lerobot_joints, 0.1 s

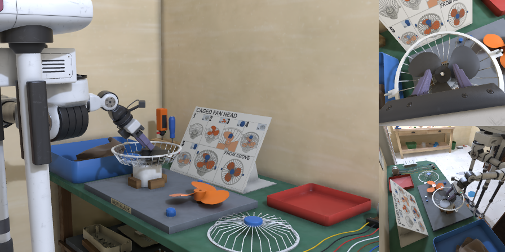R joints -105 88 90 117 94 51 -3, 683 289 172, 64 -11 -76, -18 -98 0, 53. Torso joints 669. Base. Camera -232 -1105 530, 61 77 -17, 78 -62 0
{"j1.pos": -105.0, "j2.pos": 88.0, "j3.pos": 89.9, "j4.pos": 117.4, "j5.pos": 93.6, "j6.pos": 50.5, "j7.pos": -2.7, "grip.pos": 48, "t1.pos": 668.7, "forward.pos": 0.0, "left.pos": 0.0, "turn_left.pos": 0.0}

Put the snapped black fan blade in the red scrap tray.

{"j1.pos": -105.0, "j2.pos": 87.4, "j3.pos": 90.8, "j4.pos": 117.3, "j5.pos": 94.5, "j6.pos": 50.0, "j7.pos": -2.7, "grip.pos": 48, "t1.pos": 668.7, "forward.pos": 0.0, "left.pos": 0.0, "turn_left.pos": 0.0}
